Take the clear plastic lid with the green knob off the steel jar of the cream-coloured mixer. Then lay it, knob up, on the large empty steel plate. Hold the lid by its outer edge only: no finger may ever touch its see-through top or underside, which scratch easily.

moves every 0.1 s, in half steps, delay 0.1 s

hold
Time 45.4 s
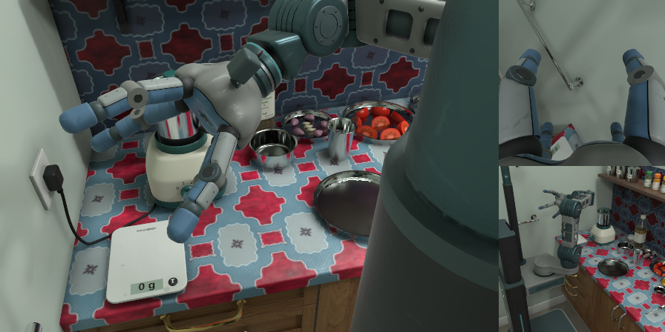C538 R468567332427539443439502579160t500407658i593500658m500593658r407500658e568540340

Ri503500499r497500499
Ri511500495r489500495
Ri518500490r482500490
Ri521500487r479500487
hold
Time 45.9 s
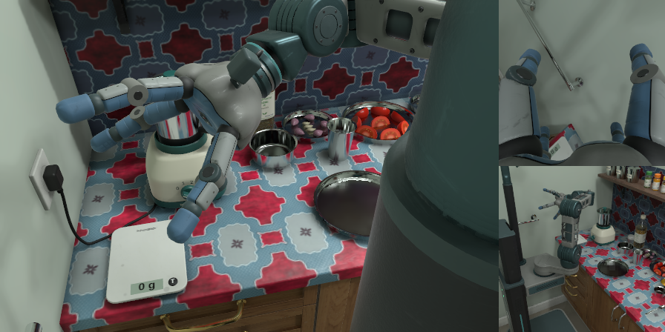C538 R468567332427539443439502579160t500407658i606500651m500593658r394500651e568540340

Ri512500491r488500491
Ri509500493r491500493
hold
Rt500501500i504500497m500499500r496500497
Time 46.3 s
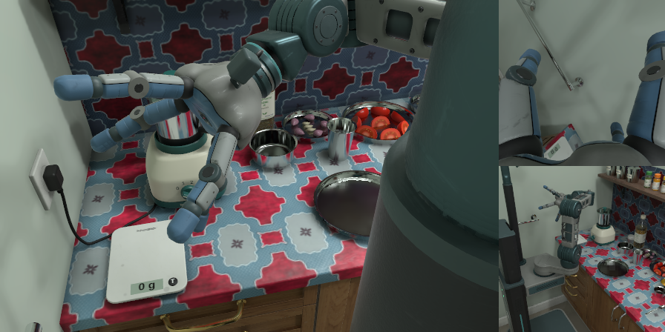C538 R468567332427539443439502579160t500407658i621500640m500593658r379500640e568540340

R500500510500504498500t500505500m500495500
R497502524503510497500i501500499r499500499
R495502540505516495500t500502500m500499500
R494504554506522493500t500508502i499500501m500487503r501500501
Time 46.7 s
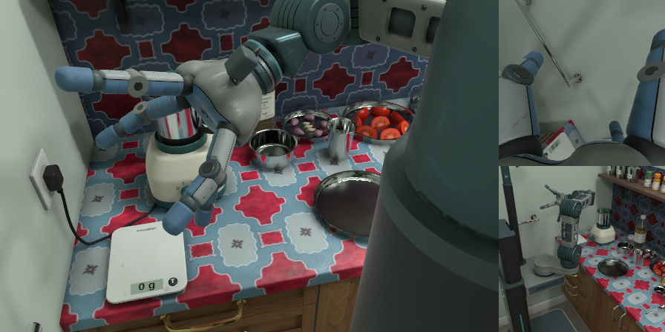C538 R468568335426541447443502582158t500411658i624500638m500589658r376500638e568540340

R494506566506528491500t500501500i499500500m500498500r501500500
R492506576506530491500t500508502i498500502m500487503r502500502
R490506582506532489500t500497499i501500499m500505498r499500499
R490508584505534487500
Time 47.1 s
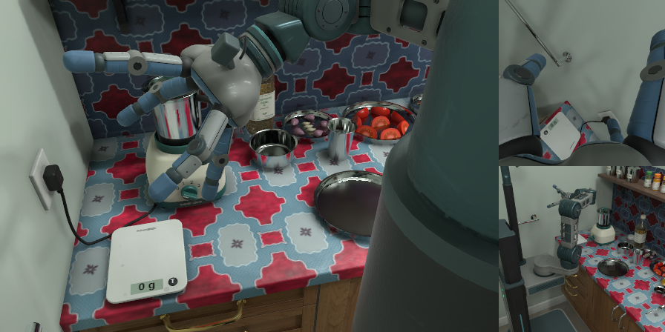C538 R466569351420548465461502592144t500417659i623500639m500580660r377500639e570540339

R490508584505536487500
R492508584505534487500
R490508584505534487500
R490510584503536488500
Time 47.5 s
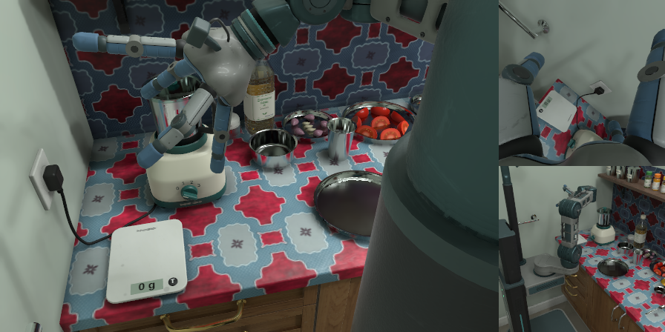C538 R464571370419557487485502599155t500413658i624500638m500587658r376500638e569540339

R490510582501536488500
R490508582501534486500
R488510583501534486500
R488512581501534488500
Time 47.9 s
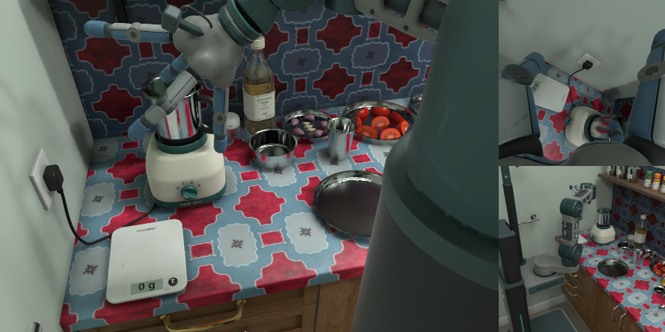C538 R462573388424565507510502599156t500413658i624500638m500587658r376500638e566540341

R489512579499534487500
R489512577499534487500
R487512577499536487500
R488512575497536487500
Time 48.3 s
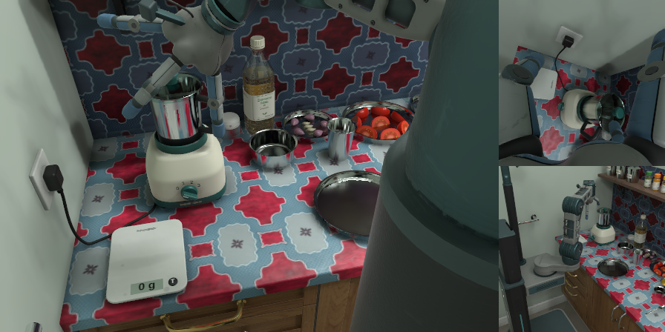C538 R460576406434572523535501594156t500413658i624500638m500587658r376500638e558540346

R488514575495534487500
R488514575495534487500
R489514571496534489500e441512536
R488514567496534489500
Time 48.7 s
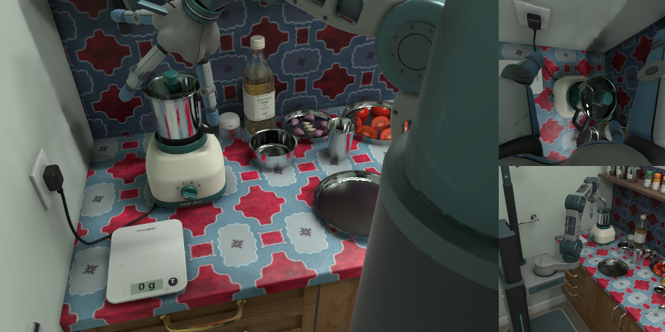C538 R458579422449579534557501582156t500413658i624500638m500587658r376500638e547541353

R491514561494532490500
R489514553493526492500
R491512541495522493500
R496508530499516496500
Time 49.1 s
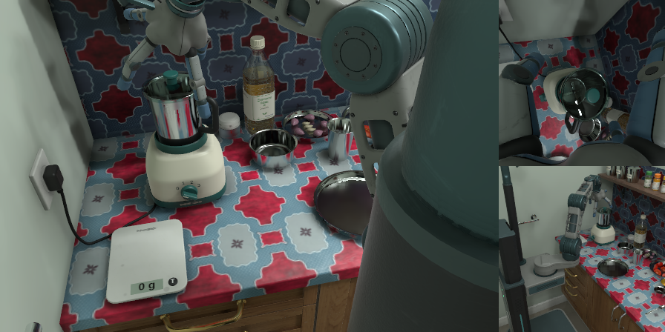C538 R457583435462584539573501568156t500413658i624500638m500587658r376500638e534545361

R497506516500510498500
R501502506500504498500
R500500502
hold
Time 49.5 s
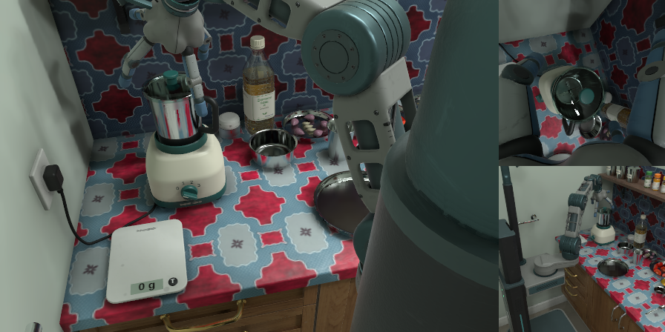C538 R456583438466585541577500563156t500413658i624500638m500587658r376500638e529546363

hold
R503504507497500497500
R502510517492500492500m500499500
R501518523486500489500t500502500i499500501m500496501r501500501
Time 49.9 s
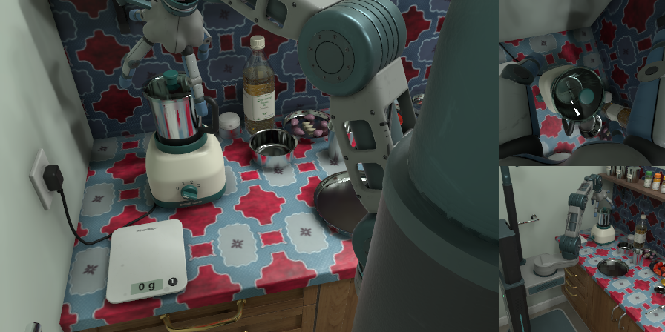C538 R457584439468586539577500563156t500413658i624500638m500587658r376500638e528546363

R500522520484500488500t500507502i497500503m500489503r503500503
R501524515486502489500t500504501i499500500m500493502r501500500
R502526511490500490500t500513502i498500502m500480503r502500502
R499526506493500492500t500498499i501500499m500502499r499500499
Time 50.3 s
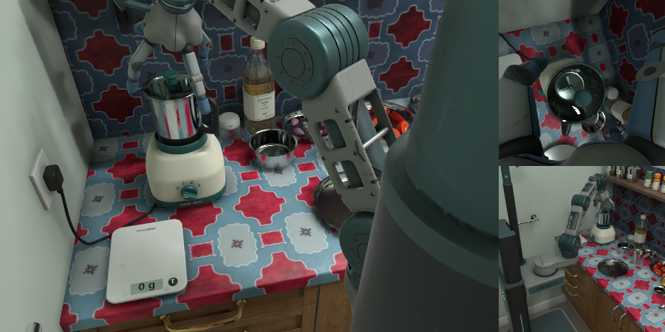C538 R457589442475592530577500563142t500418659i623500639m500579660r377500639e519551371

R502524502t500509501i499500501m500486501r501500501
R502520500t500498498i502500498m500507497r498500498
R502514500m500505497
R498510500t500501499i501500499m500497499r499500499
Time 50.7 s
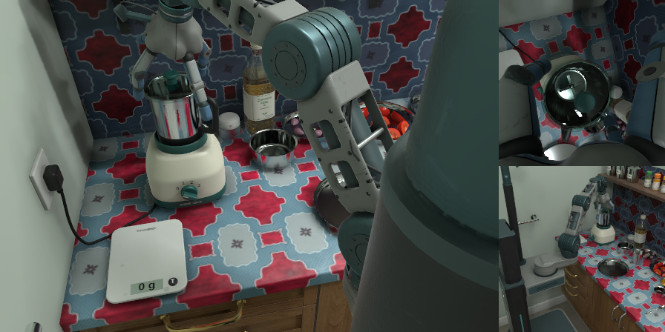C538 R457594443478593528578499563131t500423659i623500639m500574660r377500639e518552373

Rt500516501i497500503m500475500r503500503
Rt500499499i500500499m500503499r500500499
Rt500496499m500505499
Rt500504500i501500499m500493500r499500499
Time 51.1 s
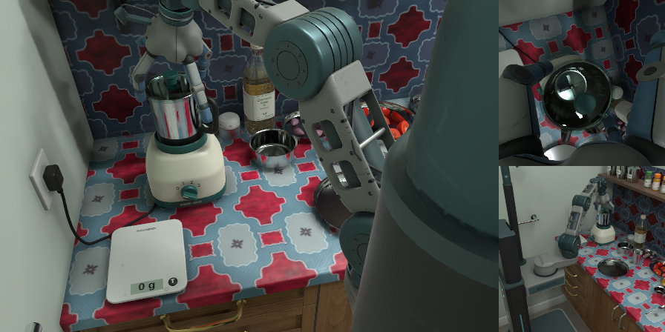C538 R457595443478593528577499563130t500424658i623500639m500573658r377500639e518553373

Rt500521500i497500502m500468498r503500502
Rt500533498i493500506m500450492r507500506
Rt500531497m500450491
R500496500t500534495i493500505m500448488r507500505
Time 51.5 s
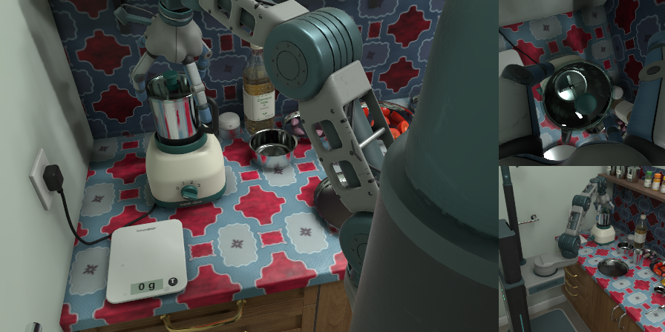C538 R457595443478593528578500563119t500431658i619500642m500569658r381500642e518553373

R500494500t500533496i493500505r507500505
R500490500i493500505r507500505
R500490500i493500505r507500505
R500486500i493500505r507500505
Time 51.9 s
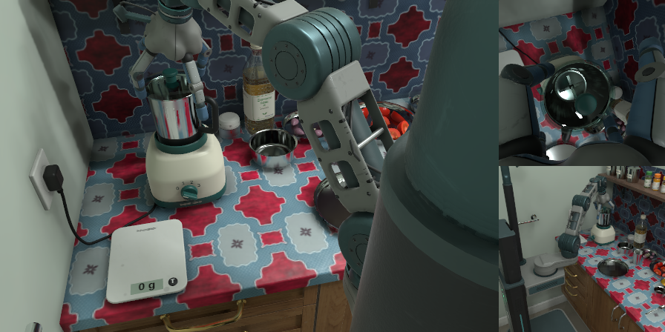C538 R457594443477593528577500563118t500432657i611500648m500569658r389500648e518553373

R500484498i493500504r507500504
R500480498i493500504r507500504
R502478500
R500484500i495500503r505500503
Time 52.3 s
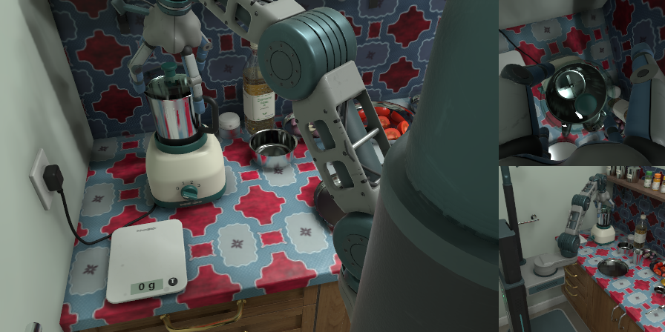C538 R457589443477593528577500563118t500432657i602500654m500569658r397500654e516552373

R500492500
R500498500
hold
hold
hold
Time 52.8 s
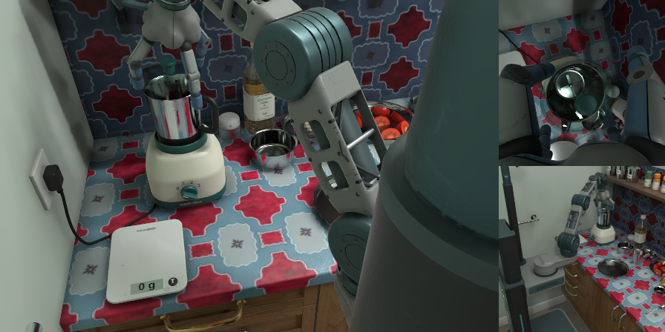C538 R457588443478593528577500563118t500432657i599500656m500569658r401500656e515552373

R520498494500502500500
R541496489500504500500
R563494481500506500500
R577496476498508500500
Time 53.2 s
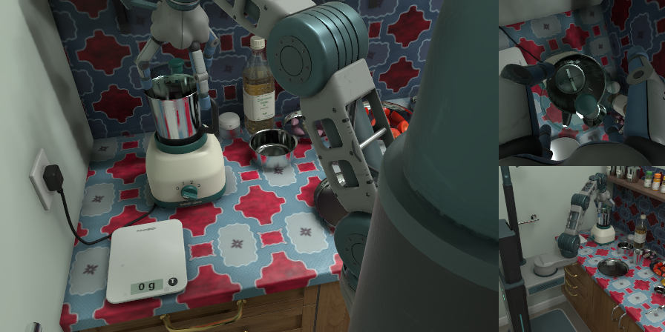C538 R463588441478593529579499562118t500432657i599500656m500569658r401500656e519550371

R590498471498508500500
R601498469500510502500
R606502466498512502500
R606506466498512500500
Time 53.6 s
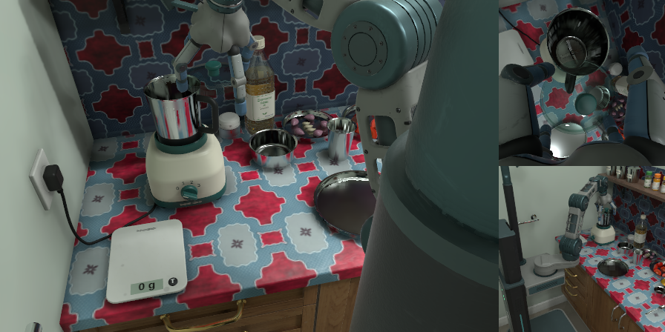C538 R483588435480593531583500556118t500432657i599500656m500569658r401500656e537544362

R605512468498512500500
R605516468498514500500
R605520468498516500500
R601524469498516500500e570496450
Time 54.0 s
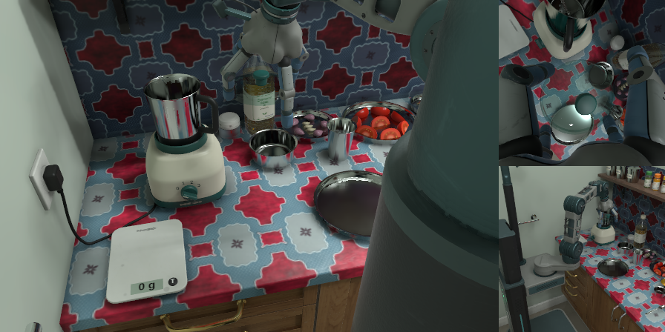C538 R506591428483593532588500547118t500432657i599500656m500569658r401500656e555540350

R599530468498516500500
R601536469498516500500
R597542470496516499500
R592548471492516498500
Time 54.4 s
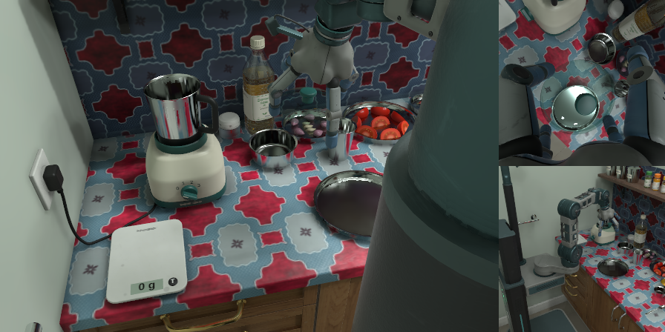C538 R527598421486593534593501536118t500432657i599500656m500569658r401500656e569540338

R588558474487516495500
R583566477481516494500
R574576481475516493500
R567582484471514492500
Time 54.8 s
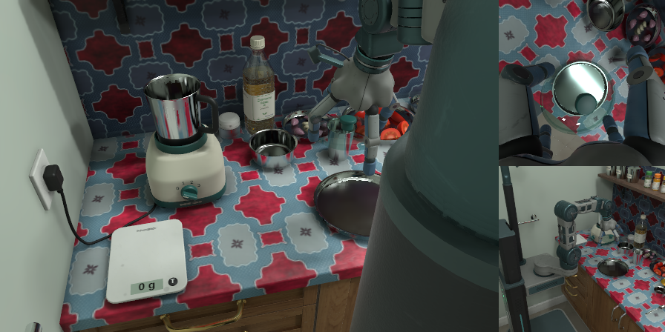C538 R546611416493597525597501524118t500432657i599500656m500569658r401500656e575540332

R554590487471512492500
R543594489473508494500
R528590492480506496500
R517578496488504497500
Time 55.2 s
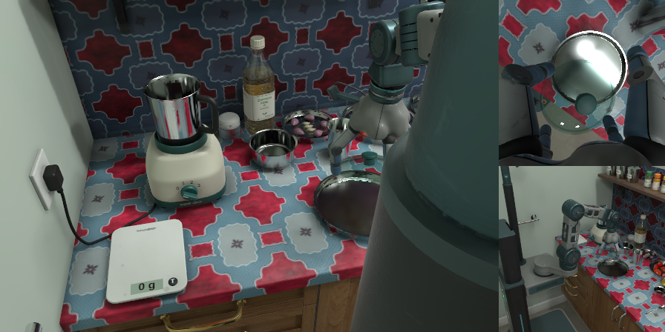C538 R558633412499600503599500516118t500432657i599500656m500569658r401500656e573541345

R509560498494502499500
R504544499
R500524498500500498500
hold
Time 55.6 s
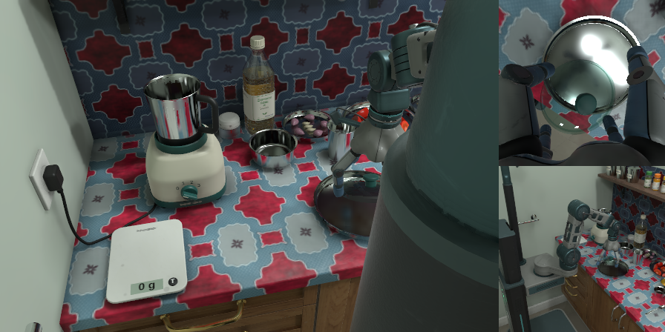C538 R559643412500600500599500515118t500432657i599500656m500569658r401500656e572542350

R500498500500500500500
hold
hold
R500514500t500530497i501500499m500452490r499500499
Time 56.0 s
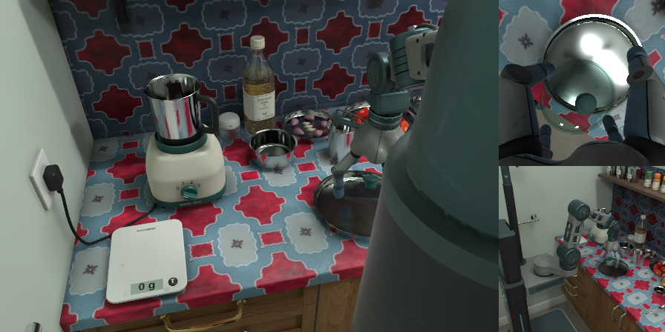C538 R559644412500600500599500515118t500432657i599500656m500569658r401500656e571542351

R500530500t500523499m500461495
R502542500t500519500i500500499m500468497r500500499
R502544498t500516500i498500501m500472498r502500501
R502538498t500513500m500475498
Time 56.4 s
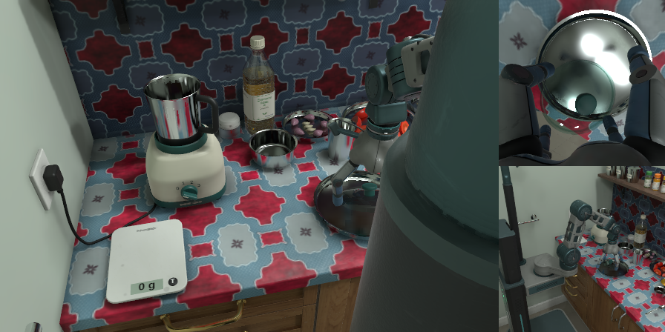C538 R559652412500600500599500515119t500431658i599500655m500569658r401500655e571543355

R500528498t500512501i498500501m500478499r502500501e503510513
R500522500t500511500m500480499
R502518500m500481499
R500518500t500511500m500482499
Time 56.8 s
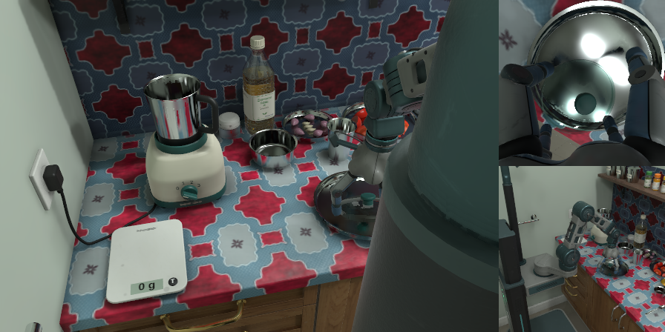C538 R559657412500600500599500515120t500430657i597500656m500569658r403500656e571545358

R500518500t500510501m500483500
R500514500
R500512500m500484500
hold
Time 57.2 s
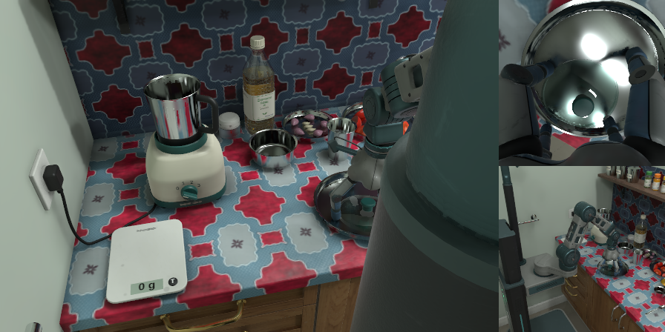C538 R559660412500600500599500515120t500430658i597500656m500569658r403500656e570546360

Rt500509500
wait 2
Rt500505500m500492500
Rt500500501m500501500
Rt500498500m500502500
R500504500t500496500m500504500
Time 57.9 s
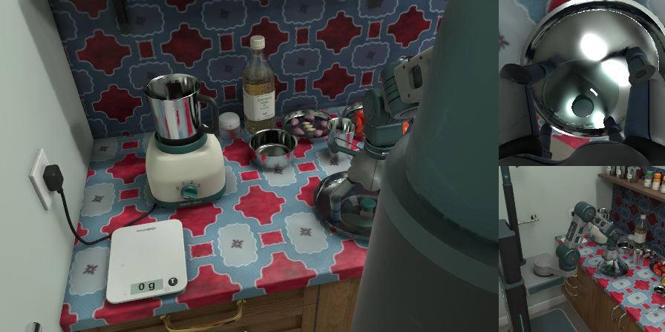C538 R559660412500600500599500515123t500429658i597500656m500571657r403500656e570546360

Rt500493500i508500496m500507500r492500496
Rt500492500i517500491m500509500r483500491
Rt500493500i518500489m500508500r480500487
Ri514500490m500506500r483500488
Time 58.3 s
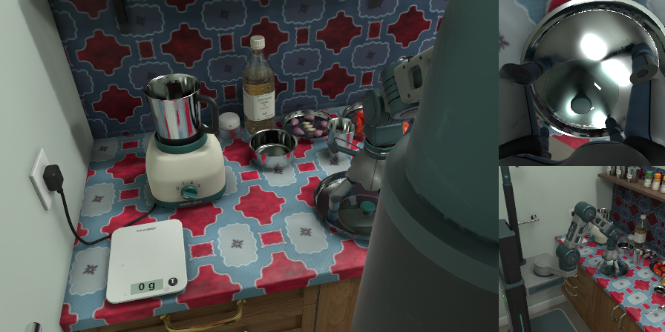C538 R559660412500600500599500515139t500421658i611500649m500578657r389500649e570546360

R500494498t500496500i509500493m500505500r489500491
R500480498i506500495
R500460500t500487499i506500495m500513499r496500496
R500442500t500489500i505500495m500511500
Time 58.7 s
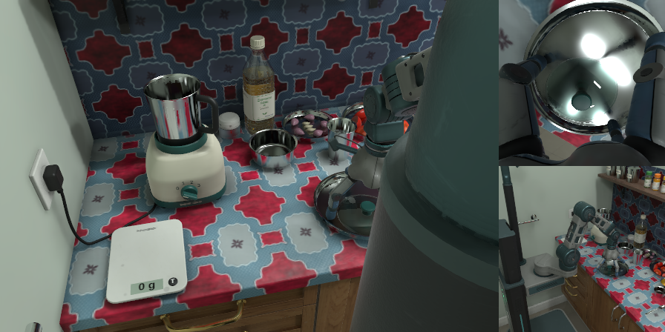C538 R560657411500600500599500515148t500416658i620500642m500583657r378500640e571545359

R498430500508500500500t500493500r498500498
R498424498521500498500
R499426496528500496500
R501434496532500495500
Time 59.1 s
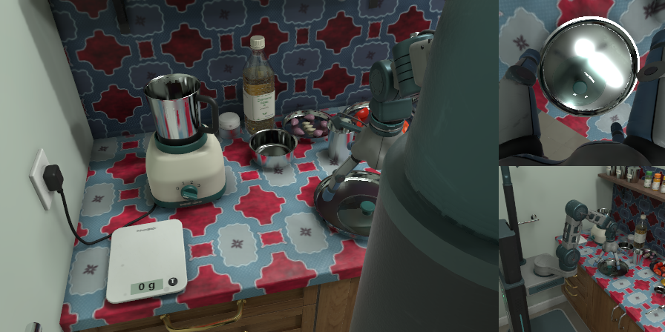C538 R559640411501599514599497515160t500406657i624500638m500594657r376500638e574540342

R500444498529500496500
R500450498525500497500
R500458498521500498500
R498464498517500498500
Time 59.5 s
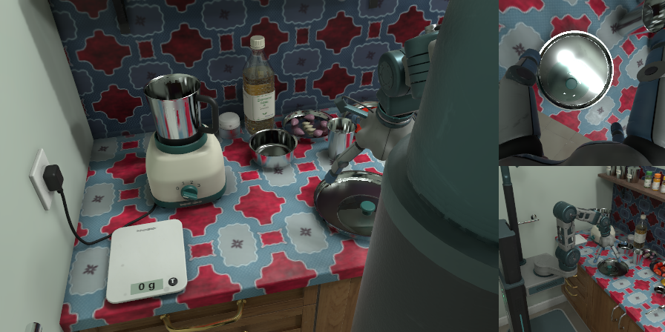C538 R559629411503594533599492514160t500406657i624500638m500594657r376500638e578540327

R498474500511500498500
hold
hold
hold
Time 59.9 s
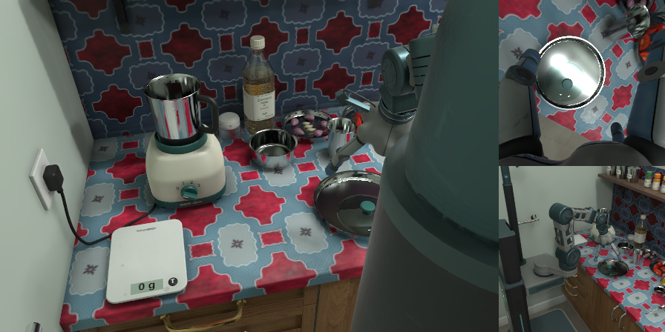C538 R559626411504593537599490514160t500406657i624500638m500594657r376500638e580540324

hold
hold
hold
hold
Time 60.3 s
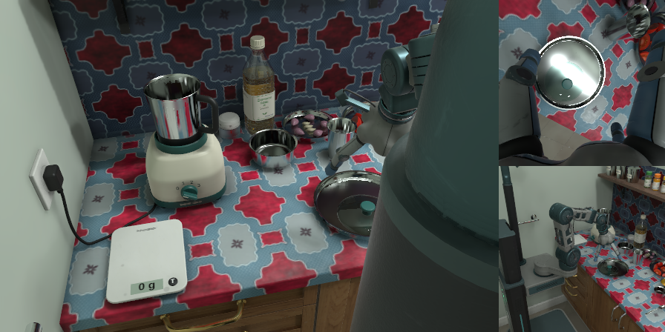C538 R559626411504593537599490514160t500406657i624500638m500594657r376500638e580540324

hold
hold
hold
hold
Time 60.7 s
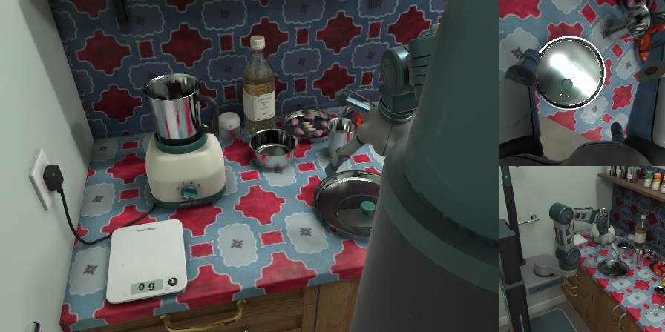C538 R559626411504593537599490514160t500406657i624500638m500594657r376500638e580540324

done
